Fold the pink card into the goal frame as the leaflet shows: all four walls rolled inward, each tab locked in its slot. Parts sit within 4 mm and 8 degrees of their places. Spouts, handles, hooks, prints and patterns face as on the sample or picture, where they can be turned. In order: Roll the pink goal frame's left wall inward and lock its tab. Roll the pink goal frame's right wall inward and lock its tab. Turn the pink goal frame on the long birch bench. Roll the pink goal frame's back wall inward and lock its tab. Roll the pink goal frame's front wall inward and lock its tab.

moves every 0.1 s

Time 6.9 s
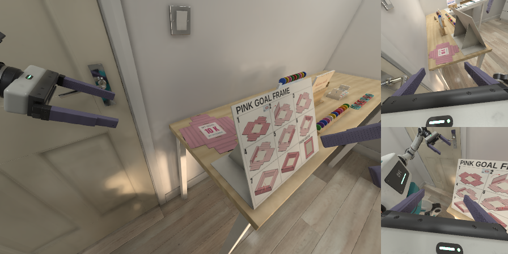C537 R563542290416551519541537584128e636545214 L447547337574553541542511410128e365548253

hold
R500498500 L500498500
R500494500e500494500 L500494500e500494500
R500489500e500487499 L500489500e500489500
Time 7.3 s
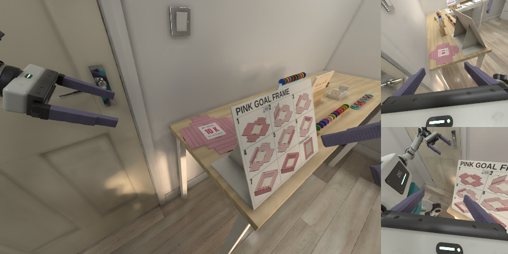C537 R563542290416551519541537583128e636546214 L447546337574553541542511410128e365549253

R500484500e500483500 L500484500e500484500
R500479500e500484503 L500479500e500479500
R500474500e500483505 L500474500e499474500
R500480500e500483503 L500479500e500480500
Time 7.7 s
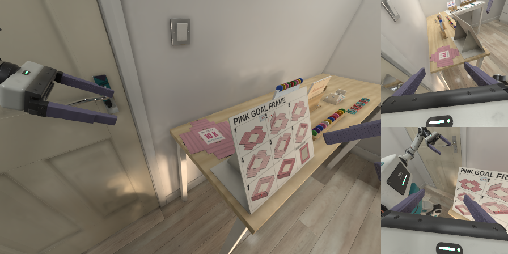C537 R563540290416551519541536584128e636546216 L447544337574553541542511410128e365547253

R500482500e500482500 L500482500e500482500
R500482500e500481499 L500482500e500482500
R500482500e500482499 L500483500e500483500
R500481500e500482500 L500482500e500482500
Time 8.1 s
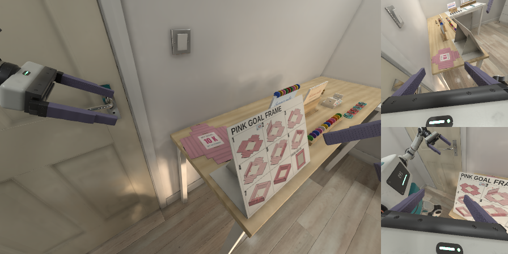C537 R563540290416551519541537583128e636547216 L447545337574553541542511410128e365548253

R500482500e500482500 L500482500e500482500
R500483500e500483500 L500482500e500482500
R500483500e500483500 L500483500e500483500
R500484500e500482499 L500484500e500484500
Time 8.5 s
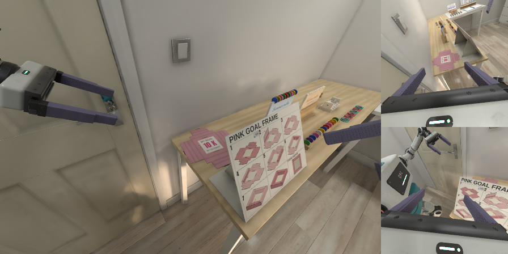C537 R563540290416551519541537584128e636547216 L447544337574553541542511410128e365547253

R500484500e500483499 L500485500e500485500
R500484500e500484500 L500484500e500484500
R500484501e500484500 L500484500e500484500
R500483501e500483500 L500483500e500483500
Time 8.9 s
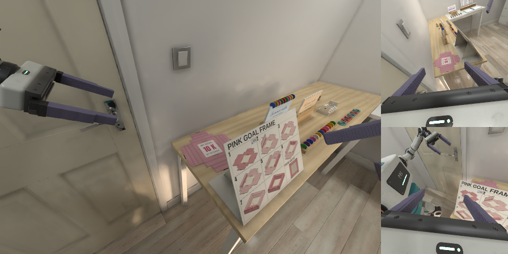C537 R563540290416551519541536584128e636546216 L447544337574553541542511410128e365547253

R500483500e500482500 L500483500e500483500
R500484500e500483499 L500484500e500484500
R500483500e500483500 L500483500e500483500
R500483500e500483500 L500483500e500483500
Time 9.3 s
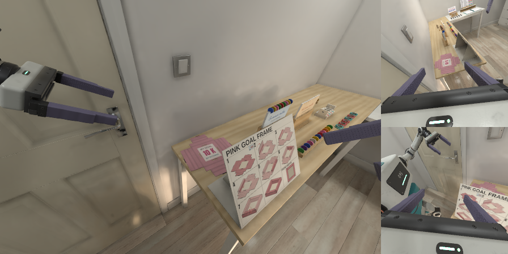C537 R563540290416551519541537584128e636545216 L447545337574553541542511410128e365546253

R500484500e500483499 L500485500e500485500
R500488500e500482496 L500489500e501489500
R500494500e500486495 L500494500
hold
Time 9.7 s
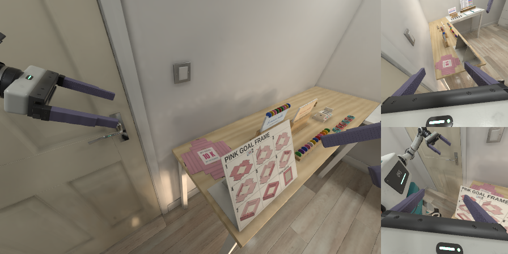C537 R563543290416552519541536584128e636545214 L447547337574553541542511410128e365549253

hold
hold
hold
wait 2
L500502501499499500500
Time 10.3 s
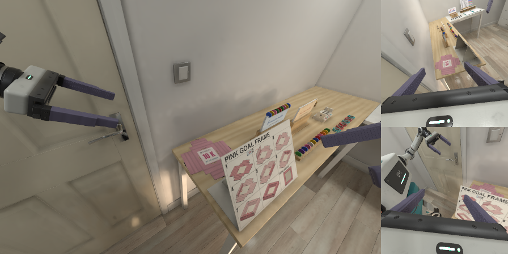C537 R563542290416551519541536584128e636545214 L447547337574553541542511410128e365549253

L500506501497498499500
L500510501494497498500e501508501
L501513501492497497500e502509503
L502516502491496497500e503509505
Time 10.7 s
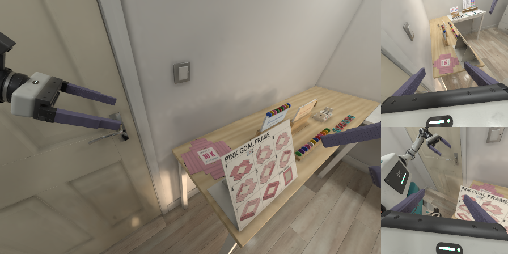C537 R563542290416551519541536584128e636545214 L447551337574554540546502411128e366551253

L503521502489494497500e503512504
L505524501487493496500e504514504
L508527500485493496500e506516507
L511530499483493496500e507517509
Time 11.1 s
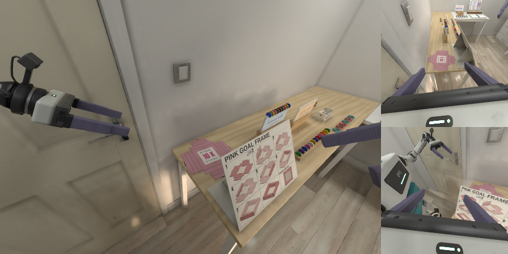C537 R563542290416551519541536584128e636545214 L450562338573558536554482418128e368557256

L515532498482493496500e509517512
L519533497481493497500e510518514
L523534496480493497500e512518516
R500500500 L528535493479493498500e515519518
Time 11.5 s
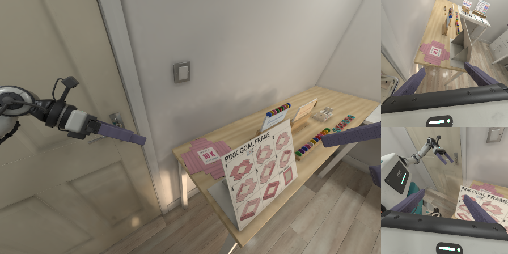C537 R563542290416552519541536584128e636545214 L458576337573563526561457433128e372565262

L531534491479493500500
L535533488480494502500
L537533486480494504500
L539531484481494505500e522510526
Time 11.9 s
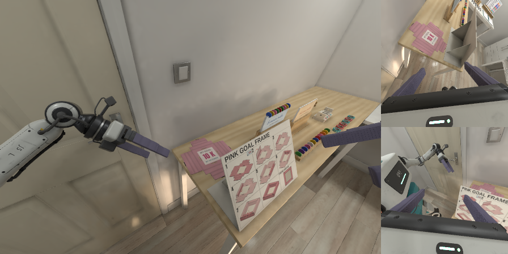C537 R563542290416552519541536584128e636545214 L474592331570571511568441456128e381573272

L539530482483494507500e523506527
L537528480485494510500e524504528
L535527479487493511500e526501528
L532526480489493513500e527497528
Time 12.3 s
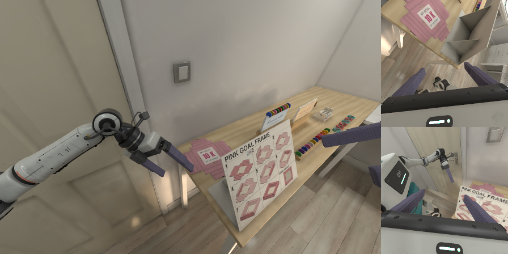C537 R563542290416552519541536584128e636545214 L488603324560580500578442475128e392574284

L527525480492493514500e528493528
L523523482495492515500e528491527
L518522485498492515500e529489525
L513520488501491515500e528485523
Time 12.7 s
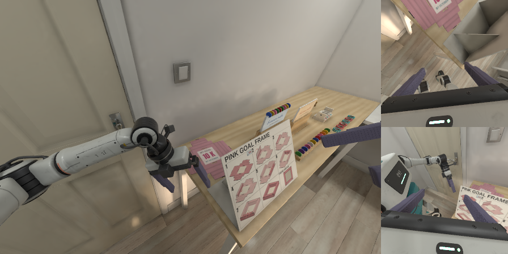C537 R563542290416552519541536584128e636545214 L501615315538592498592462492128e405571296

L507519492504491515500e526483521
L503517496506491514500e527480520
L499514500508491513500e526480517
L496512504510491512500e524479515
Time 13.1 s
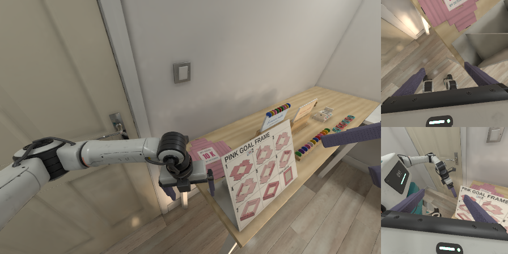C537 R563542290416551519541536584128e636545214 L503623313516598511599483503128e417562305

L494509506511491511500e523480513
L493506509512492509500e521481510
L492504511512493507500e519480508
L492503512512493506500e517482507
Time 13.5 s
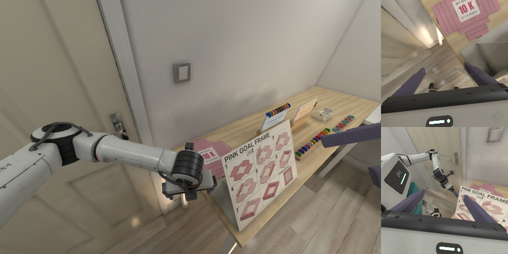C537 R563542290416551519541536584128e636545214 L500626317500596530599496514128e426553310

L492501513511494505500e515485505
L492499512510495504500e512485504
L493498511508496503500e510487503
L495498509507497503500e510492502
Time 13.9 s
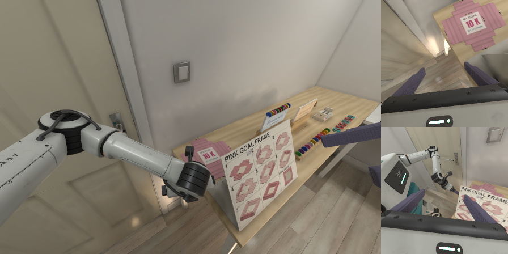C537 R563542290416551519541536584128e636545214 L496626322491590544598499521128e432547312

L496498507506498502500e507495501
L497499504503499501500e502494501
hold
hold
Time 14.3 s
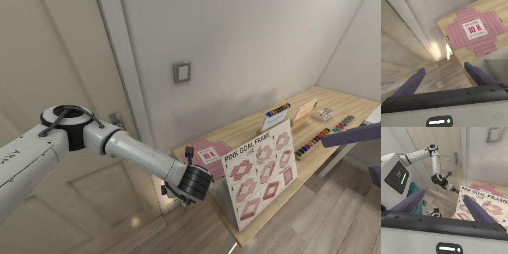C537 R563542290416551519541536584128e636545214 L495626325488587548597500524128e434545312

R500500500
hold
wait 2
R499500501
R499500502500499502500
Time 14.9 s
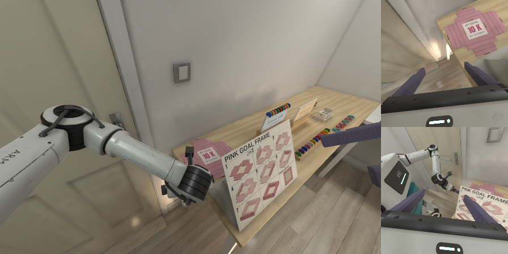C537 R563542290416551519541536584128e636546215 L495626325488587548597500523128e434545312

R498501503501497503500e500501504
R496501505501496504500
R495500507501496504500e499506511
R493501508501495505500e499504512
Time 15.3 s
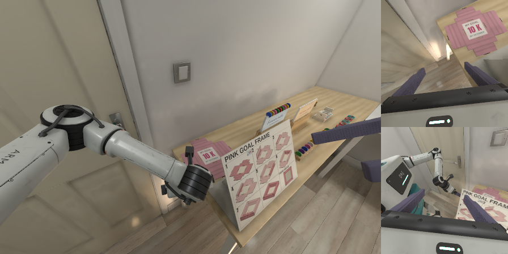C537 R561543293412546514533538586128e636548218 L495625325488587548597500523128e434545312

R491502509502494506500e498506515
R490503511502493506500e497508519
R488503512502492506500e496505523
R485504513502492506500e495504525
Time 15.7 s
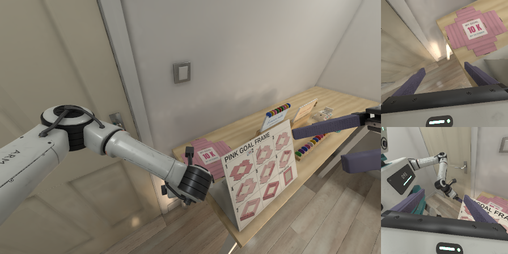C537 R556544297407537504519538591128e635550227 L495626325488587548597500523128e434545312

R482505514502491506500e494502527
R480507515503491506500e493500528
R478508515503491504500e492496529
R477510515503490503500e490494531
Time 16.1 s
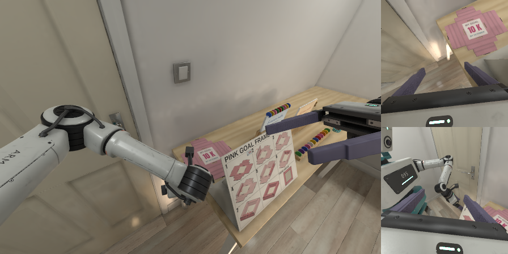C537 R547547304405530491502535594128e631550239 L495626325488587548597500523128e434545312

R475512515503490501500e489491530
R475514514503491500500e488486530
R476515514504492498500e487484528
R478517514505492496500e485481528
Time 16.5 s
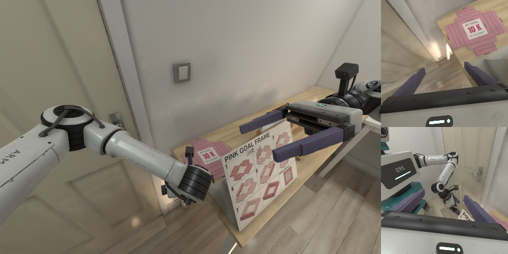C537 R536554310407531479488530595128e626545254 L495626325488587548597500523128e434545312

R480519514505493495500e484478527
R483519515505494493500e482475525 Le500499500
R488520515506494491500e482473521
R493519515507495490500e481470519
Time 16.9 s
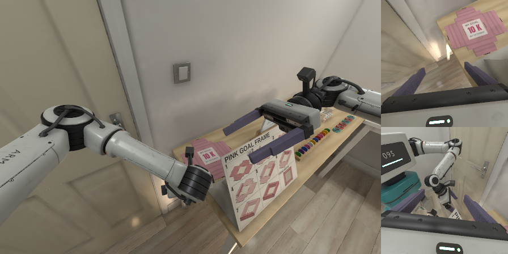C537 R530561316413542473482524595128e617535265 L495626325488587548597500523128e434545312

R498518516507496490500e481469515
R504516518508497489500e481471513
R508513518509497489500e482471509
R511511518509498488500e482472507
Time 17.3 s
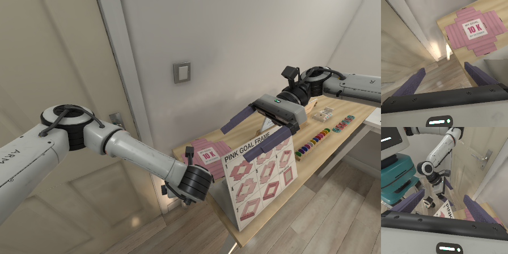C537 R531569325424560474479515597128e609521271 L495626325488587548597500523128e434545312

R514507518508499488500e482472505
R516504518508499489500e483475503
R517501517508499490500e485478502
R517499515507499491500e487481500
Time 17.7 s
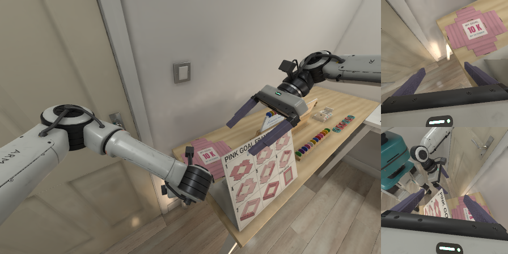C537 R539570333435574481479506598128e601511273 L495626325488587548597500523128e434545312

R515497513507499492500e489483499
R513497510506499493500e490486499
R511497508504500494500e492489499
R508497506503500496500e494491499
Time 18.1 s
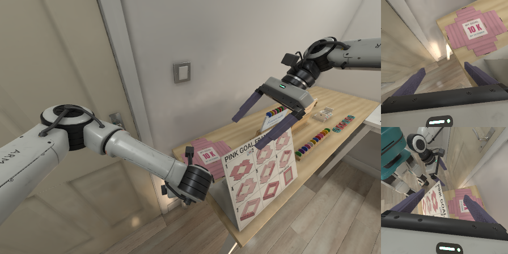C537 R544569336443581486478501598128e597504273 L495626325488587548597500523128e434545312

R504498504
hold
hold
B500500501
B500500509
